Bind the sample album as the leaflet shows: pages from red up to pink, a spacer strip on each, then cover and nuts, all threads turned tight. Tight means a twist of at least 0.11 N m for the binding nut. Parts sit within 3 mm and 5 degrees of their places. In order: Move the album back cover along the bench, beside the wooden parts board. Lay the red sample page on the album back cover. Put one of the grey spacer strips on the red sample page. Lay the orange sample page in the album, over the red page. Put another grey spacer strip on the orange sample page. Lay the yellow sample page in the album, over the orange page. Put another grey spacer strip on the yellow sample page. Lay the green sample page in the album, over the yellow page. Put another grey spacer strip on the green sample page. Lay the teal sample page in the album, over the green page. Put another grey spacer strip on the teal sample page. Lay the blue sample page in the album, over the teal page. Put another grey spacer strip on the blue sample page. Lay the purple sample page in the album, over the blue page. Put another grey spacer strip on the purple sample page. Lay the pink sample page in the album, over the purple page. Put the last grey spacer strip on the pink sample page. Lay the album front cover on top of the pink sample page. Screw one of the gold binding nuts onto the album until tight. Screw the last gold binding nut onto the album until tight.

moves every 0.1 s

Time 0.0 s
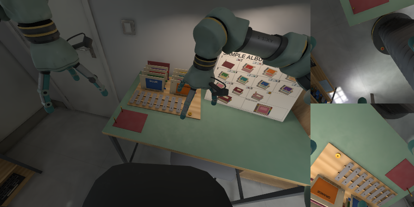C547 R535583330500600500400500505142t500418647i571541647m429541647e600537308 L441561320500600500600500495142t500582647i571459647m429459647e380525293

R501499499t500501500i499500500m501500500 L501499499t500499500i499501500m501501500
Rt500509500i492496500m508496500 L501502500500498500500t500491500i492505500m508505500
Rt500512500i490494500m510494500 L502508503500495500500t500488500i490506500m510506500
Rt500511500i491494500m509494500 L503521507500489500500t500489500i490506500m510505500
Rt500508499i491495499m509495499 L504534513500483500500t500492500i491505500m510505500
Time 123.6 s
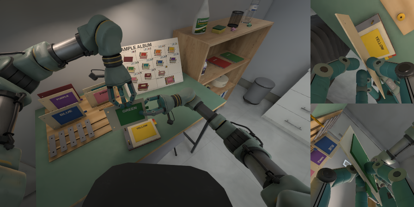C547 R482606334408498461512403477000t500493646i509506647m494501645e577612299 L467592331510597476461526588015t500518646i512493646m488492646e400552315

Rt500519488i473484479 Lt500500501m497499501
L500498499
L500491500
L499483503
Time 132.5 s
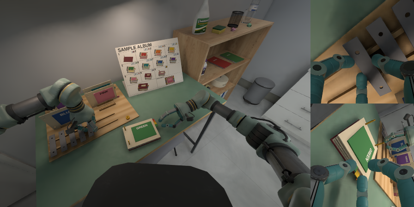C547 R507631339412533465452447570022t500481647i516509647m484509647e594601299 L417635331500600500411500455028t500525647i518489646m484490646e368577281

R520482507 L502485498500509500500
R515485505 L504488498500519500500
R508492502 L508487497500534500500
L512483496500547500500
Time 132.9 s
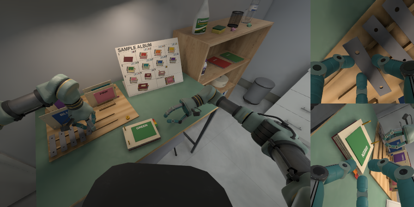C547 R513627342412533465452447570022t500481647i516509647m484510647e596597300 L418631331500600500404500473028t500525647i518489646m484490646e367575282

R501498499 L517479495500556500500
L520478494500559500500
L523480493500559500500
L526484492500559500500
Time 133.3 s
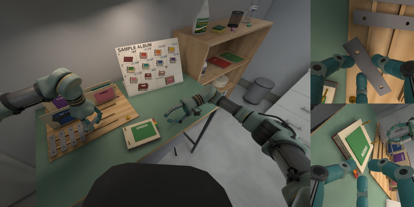C547 R513626342412533465452447570022t500481647i516509647m484510647e596597300 L424625330500600500405500532028t500525647i518489646m484490646e369569286

L529490492500559500500
L531494491500559500500
L532497491500559500500
L532498490500559500500
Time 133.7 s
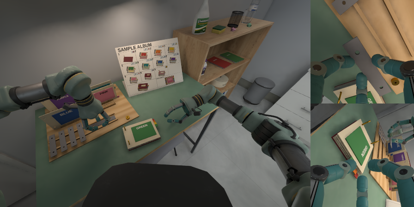C547 R513626342412533465452447570022t500481647i516509647m484510647e596597300 L435622327500600500458500591028t500525647i518489646m484490646e373566293

L532499491500559500500
L532499491500560500500
L532499491500560500500
L532500491500559499500
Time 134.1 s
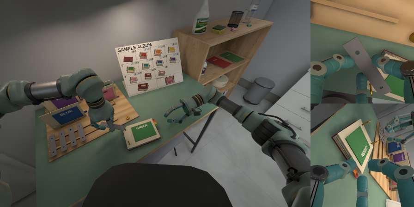C547 R513626342412533465452447570022t500481647i516509647m484510647e596597300 L446622324500600500529500596028t500525647i518489646m484490646e380563300

L529501491500559499500
L526502492500557500500
L519501494501548500500
L513501495500535500500
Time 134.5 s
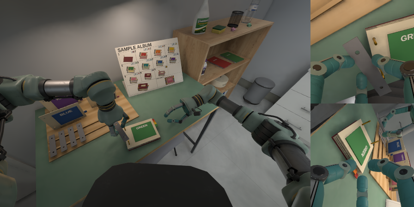C547 R513626342412533465452447570022t500481647i516509647m484510647e596597300 L455623322500600500583500555028t500525647i518489646m484490646e387560307

L506500497500519499500
hold
hold
L500499499500500500500
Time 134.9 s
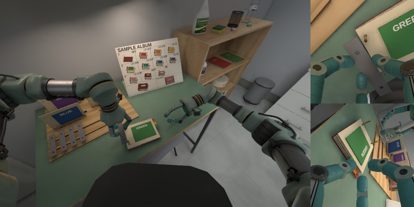C547 R513626342412533465452447570022t500481647i516509647m484510647e596597300 L457623321500600500592500540028t500525647i518489646m484490646e388559308

hold
hold
L502500499
L504502500501500499500
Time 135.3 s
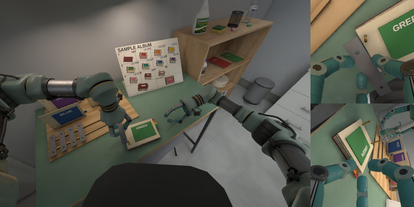C547 R513626342412533465452447570022t500481647i516509647m484510647e596597300 L457623321500600500592500540028t500525647i518489646m484490646e388559308

L506506502501501498500
L508509503502501497500
L507508503501501497500
L506506502501501497500
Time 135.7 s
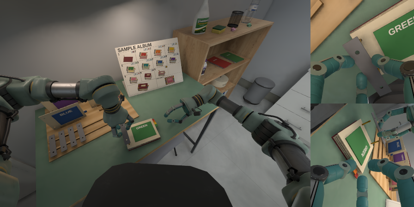C547 R513626342412533465452447570022t500481647i516509647m484510647e596597300 L460626322503600501592497539028t500525647i518489646m484490646e389562308

L503504501
L502504499
L500504499501500500500
L500504499
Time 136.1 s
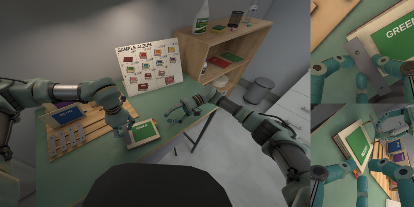C547 R513626342412533465452447570022t500481647i516509647m484510647e596597300 L460628323505600501592495539028t500525647i518489646m484490646e389563308

L500503499
L500503499
L500502498
L500502498
